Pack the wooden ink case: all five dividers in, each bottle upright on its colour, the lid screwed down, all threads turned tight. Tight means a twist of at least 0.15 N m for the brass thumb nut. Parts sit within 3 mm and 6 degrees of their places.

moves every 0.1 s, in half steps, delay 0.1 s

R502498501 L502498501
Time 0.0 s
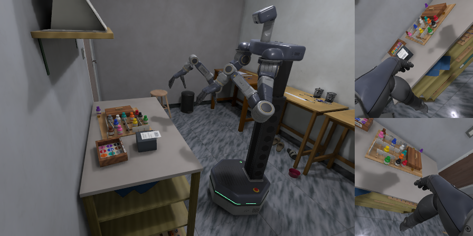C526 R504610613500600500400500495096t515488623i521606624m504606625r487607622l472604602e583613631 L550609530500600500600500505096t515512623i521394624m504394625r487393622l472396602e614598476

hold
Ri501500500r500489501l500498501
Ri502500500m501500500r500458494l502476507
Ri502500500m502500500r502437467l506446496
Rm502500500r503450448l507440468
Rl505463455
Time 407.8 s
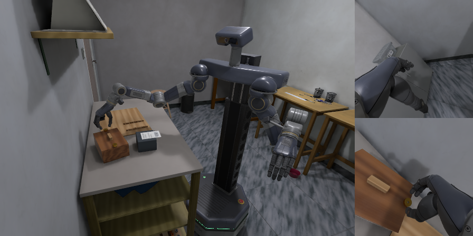C526 R395642503500600500416500446035t515522624i524572625m506573625r490540566l479539560e471620564 L599627397488598484558520579096t515512623i521394624m504394625r487393622l472396602e645647458

R502522501t501506499i500498500m500497499r500500499l500500499
R502516501t500501500m500498500r499500500
R502508501t500507499i500497500m500497499r500500499
Rt500498500i500499500m500500501r500500501
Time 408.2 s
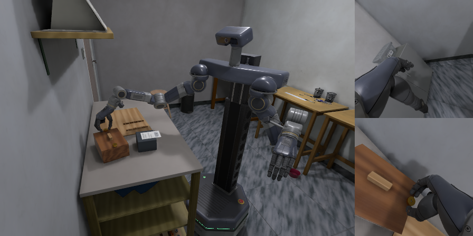C526 R395646503500600500416500446030t515525624i524570625m506570625r490540565l479539559e472622564 L599627397488598484558520579096t515512623i521394624m504394625r487393622l472396602e645647458

hold
Ri500501500m500501500l500500501
Rt500503500i500496500m500495499
hold
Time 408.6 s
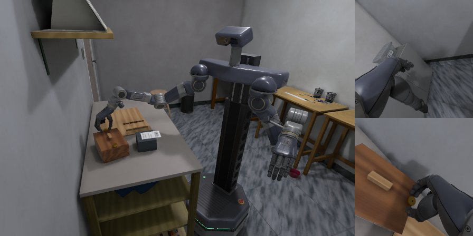C526 R395646503500600500416500446030t515524624i524569625m506569625r490540566l479539560e472622564 L599627397488598484558520579096t515512623i521394624m504394625r487393622l472396602e645647458

Ri500495500m500495500
Rt500503500i500495500m500496500
Rt500503500i500495500m500496500
Ri500495500m500496500
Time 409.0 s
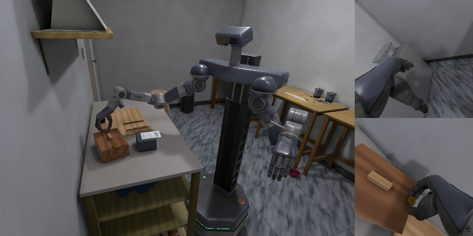C526 R395646503500600500416500446019t515528624i524563626m506562625r490540566l479539560e472622564 L599627397488598484558520579096t515512623i521394624m504394625r487393622l472396602e645647458

Rt500498500i499500500m500496500
Rm500496500
Rt500505499i499496499m500499499r500500499l500500499
Rt501515497i499491498m500495498r500500497l500500497
Rl501500497
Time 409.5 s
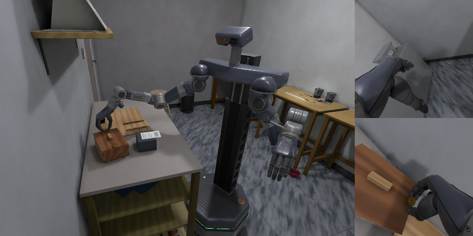C526 R395646503500600500416500446018t515528624i523562626m506561625r490540566l478539559e472622564 L599627397488598484558520579096t515512623i521394624m504394625r487393622l472396602e645647458

Rt501515496i499491497m500493497r500500497
Rt502515495i499490496r500500497l501501498
Rr500500497l501500498
Ri498491497r500500497l500500498
R502498501500502500500r500500497l500500498
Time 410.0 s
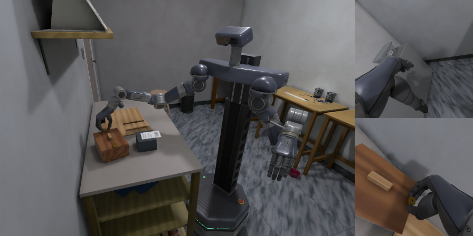C526 R395646503500600500416500446015t515530624i524561625m506560625r490540561l479540555e472622564 L599627397488598484558520579096t515512623i521394624m504394625r487393622l472396602e645647458

R502498501500514500500
R502498501500526500500r500501497l500501498
R503498500500532500500
R502498501500532500500t504517495i498490497m499493497l500501498
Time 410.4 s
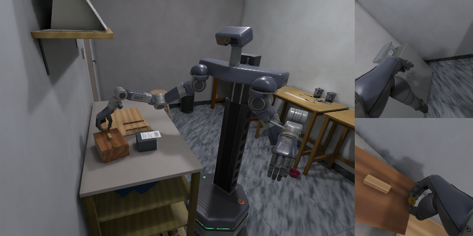C526 R395646503500600500408500460016t513530624i524561625m507561625r490541557l479541553e472622563 L599627397488598484558520579096t515512623i521394624m504394625r487393622l472396602e645647458

R502498501500532500500t505519494i498489496m499491496r499501499e497496492
R502498501500532500500t507521493i498489496m499490495l500501499
R502498501500532500500t508522493i498488496m500489495r500501499
R502498501500532500500m500490496r500502499
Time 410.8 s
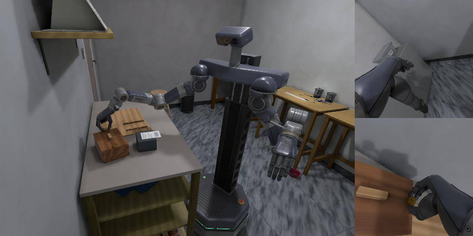C526 R395646503500600500401500483015t512530623i524560625m506560624r490542556l478542551e472622561 L599627397488598484558520579096t515512623i521394624m504394625r487393622l472396602e645647458

R502496501500534500500t509523492
R502498501500534500500
R502498501500532500500
R502498501500530500500
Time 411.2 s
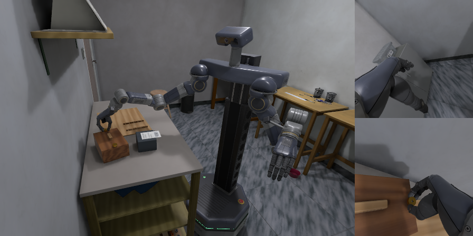C526 R395646503500600500400500508014t513531624i525559625m507561625r490543556l478542551e471621556 L599627397488598484558520579096t515512623i521394624m504394625r487393622l472396602e645647458

R500498503500520500500
Rt510522492m499488494
R502498504
hold
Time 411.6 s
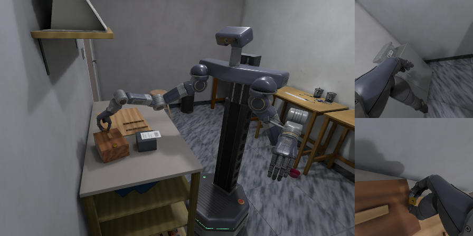C526 R395646503500600500401500516014t512531624i525558625m506561625r490543556l478542551e471620554 L599627397488598484558520579096t515512623i521394624m504394625r487393622l472396602e645647458

Rt509517495i498493497m499490496
Rt503506499i499497499m500497499
Rt500499500i500501500m500501500
Rt500498500i500502500m500502500
Rt500497500i500503500m500503500
